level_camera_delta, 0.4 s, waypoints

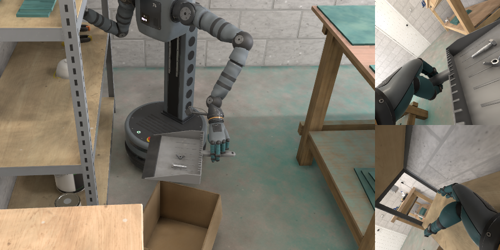R -485 783 1707, 36 0 -93, -93 6 -36, 96, tips 15 -12 123, 21 106 124, 4 106 125, -13 107 122, -28 104 102. L 151 1088 1259, 9 95 -31, -5 32 95, 0, tips 15 -37 122, 23 -49 124, 6 -48 123, -10 -44 56, -22 -41 51. Camera 1601, 2 59 80, 100 -4 0

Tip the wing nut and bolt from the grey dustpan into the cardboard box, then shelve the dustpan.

R499500500500500500500 L567570510501479496500t504477491i496514493m500502499r500500499l500500500
